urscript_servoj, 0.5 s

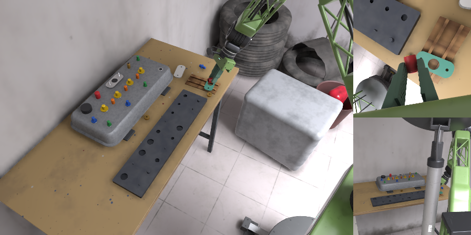R joints 16 43 109 49 37 -116, 825 -110 74, 14 43 -89, 85 -51 -12, 21. Torso joints 623. Camera 302 666 933, 44 -46 -77, -72 -70 0
servoj([0.2870, 0.7547, 1.9037, 0.8507, 0.6539, -2.0173])
rq_move(205)
set_torso([0.623])

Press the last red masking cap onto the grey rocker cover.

servoj([0.2260, 0.7578, 1.8582, 1.1238, 0.5990, -1.4605])
rq_move(255)
